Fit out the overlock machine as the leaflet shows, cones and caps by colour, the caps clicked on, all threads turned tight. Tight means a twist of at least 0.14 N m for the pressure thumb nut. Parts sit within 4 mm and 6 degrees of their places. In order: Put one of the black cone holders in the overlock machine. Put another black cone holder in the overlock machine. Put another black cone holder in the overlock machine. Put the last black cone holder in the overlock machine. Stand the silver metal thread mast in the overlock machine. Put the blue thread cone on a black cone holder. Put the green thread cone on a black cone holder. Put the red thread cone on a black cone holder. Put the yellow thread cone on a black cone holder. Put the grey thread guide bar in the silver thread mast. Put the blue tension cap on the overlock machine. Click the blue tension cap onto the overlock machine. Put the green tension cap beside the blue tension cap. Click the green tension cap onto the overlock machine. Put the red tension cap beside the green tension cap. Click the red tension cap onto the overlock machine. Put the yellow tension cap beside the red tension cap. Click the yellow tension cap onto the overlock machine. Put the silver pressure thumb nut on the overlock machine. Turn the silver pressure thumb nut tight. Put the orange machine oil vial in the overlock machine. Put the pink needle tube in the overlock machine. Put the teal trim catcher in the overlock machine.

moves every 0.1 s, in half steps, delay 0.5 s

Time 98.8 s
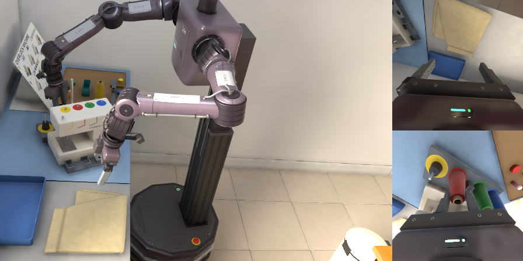C537 R399790624520598492540500592037e443685664 L461743494474597503527510404110e552662491

hold
hold
hold
R503478503
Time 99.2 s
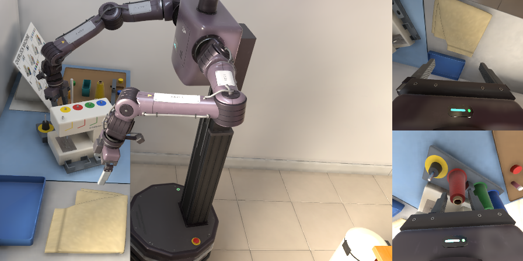C537 R399791625520598492540500592051e443686664 L461743494474597503527510404110e552662491

R503454505
R499430514500502500500
R496416526500504500500
R489426547499508498500
R488450567497512497504
R492482584497514495500
R498508596499516496500
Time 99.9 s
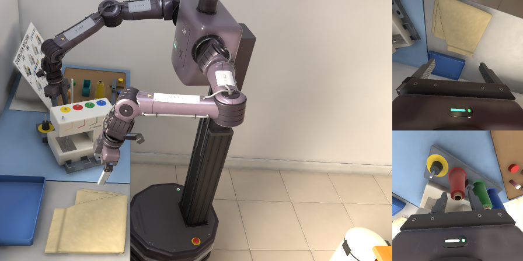C537 R398786625519598492540500592051e442682667 L461743494474597503527510404110e552662491

R512520597499518496500
R527522595497518495500
R540520590497516497500e525502584
R551518586497516497500e533500586
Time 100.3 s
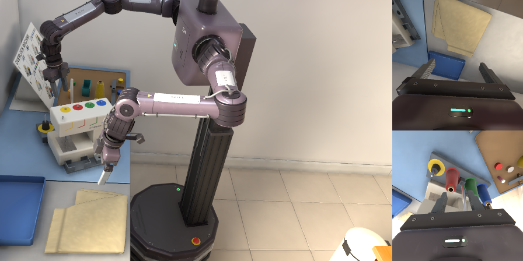C537 R396770636520597489547501589051e441673683 L461743494474597503527511404110e552662491

R559518582497518497500e538502583
R560520578497518497500
R562520576497516495500
R564520577497516495500
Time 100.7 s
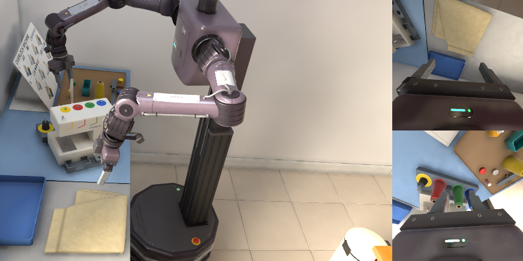C537 R398774654521597486557500582055e444675696 L460743494474597503527510404110e552662491

R562520576497518497500
R557518573497518497500
R548516567497514497500
R535512553496510499500
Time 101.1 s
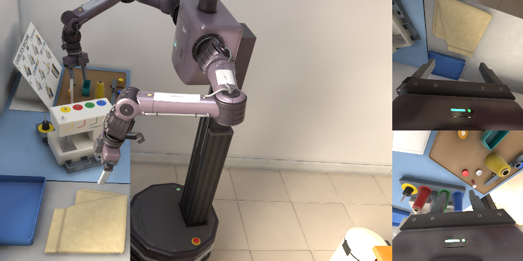C537 R410779672521596480567500574055e453674716 L461743494474597503527510404110e552662491

R521508540498508500500
R512506526
R507502512500502498500
hold
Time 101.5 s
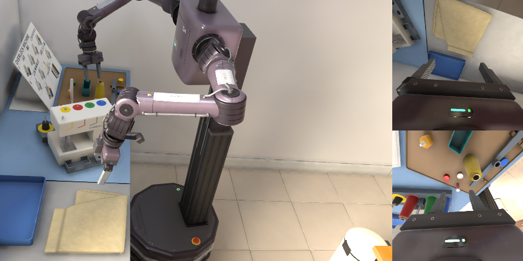C537 R423783689521595475576500565055e466675731 L461743494474597503527510404110e552662491

R502498500
hold
hold
hold
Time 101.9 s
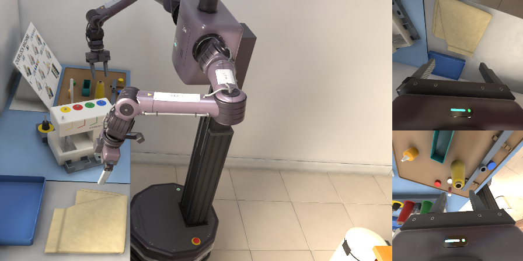C537 R429786698520594472580501560055e472675735 L461743494474597503527510404110e552662491

R502498499
R501498496
hold
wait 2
R504512501
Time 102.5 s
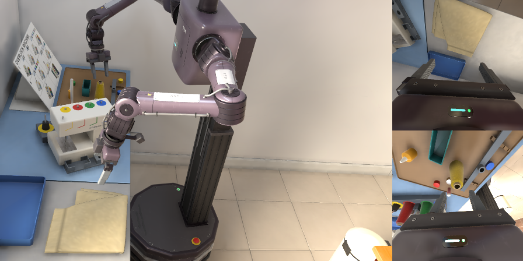C537 R429786699520594473580500560055e472675735 L461743494474597503527510404110e552662491

R504526501
R504538501
R504546501
R504544501
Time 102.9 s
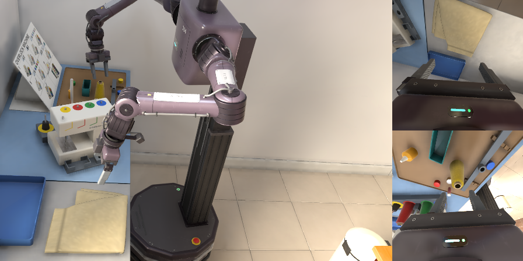C537 R429786698520594473580500560055e472675735 L461743494474597503527510404110e552662491

R502534500
R502520500
R502510500
hold
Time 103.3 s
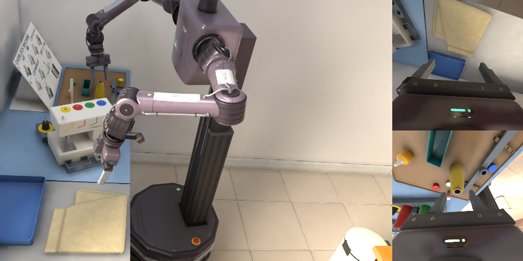C537 R429792698521594472580500560055e470677734 L461743494474597503527510404110e552662491

R502500499
R502498499500500500460
R502498500500500500460
R502498500500500502460
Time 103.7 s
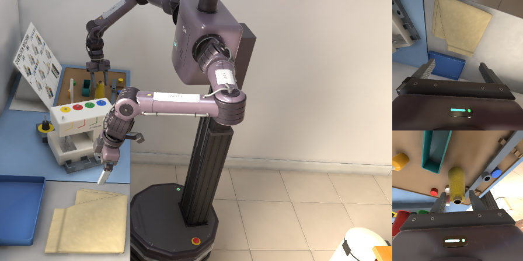C537 R429799698521594473580500560055e468680731 L461743494474597503527510404110e552662491

hold
R502500500500500500460
R502500500500500500462
hold
hold
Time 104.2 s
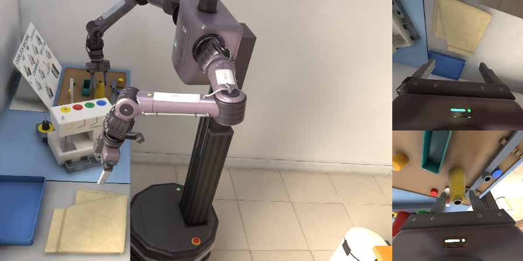C537 R429799698521594473580500560055e467681731 L461743494474597503527510404110e552662491

hold
hold
hold
R502482500
